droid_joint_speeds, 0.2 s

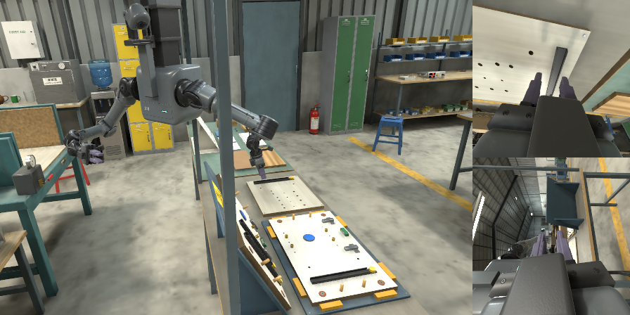R joints 7 44 -19 111 -56 34 109, 379 -85 303, 0 100 -1, 20 -1 -98, 24. L joints -27 66 -122 112 66 -44 17, -286 377 68, -19 16 -97, -67 -74 1, 38. Torso joints 549. Base. Camera 1062 1237 821, -73 -57 -37, -60 80 -4

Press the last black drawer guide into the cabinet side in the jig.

[-0.01, 0.01, 0.01, 0.00, 0.00, 0.00, 0.00, 0.75, -0.10, -0.19, 0.02, -0.11, 0.14, -0.06, -0.07, 0.60, 0.000, 0.000, 0.000, 0.00]
